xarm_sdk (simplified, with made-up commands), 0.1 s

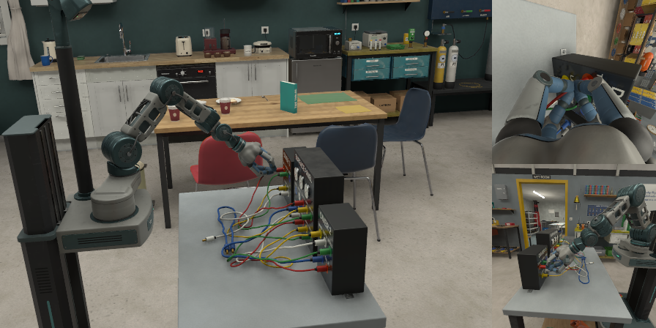R 641 345 136, 76 1 -65, 48 -70 54, 1, tips 0 -11 150, 6 0 157, 0 9 155, -11 0 151. Base. Camera 350 -1524 862, 9 93 -35, 99 -11 -3
arm.set_servo_cartesian([641.1, 344.8, 135.5, 140.6, -32.3, 58.0])
arm.set_gripper_position(5)
arm.move_thumb(0.0, -10.7, 149.7)
arm.move_index(6.2, 0.0, 156.9)
arm.move_middle(0.0, 9.3, 155.4)
arm.move_ring(-11.4, 0.0, 151.5)
base.move(0.0, 0.0, 0.0)

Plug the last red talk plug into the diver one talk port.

arm.set_servo_cartesian([661.8, 336.7, 140.5, 140.2, -32.9, 58.7])
arm.set_gripper_position(0)
arm.move_thumb(0.0, 3.8, 139.9)
arm.move_index(-38.3, 0.0, 114.2)
arm.move_middle(0.0, -31.8, 117.8)
arm.move_ring(20.3, 0.0, 125.5)
base.move(-0.4, 0.0, 0.1)
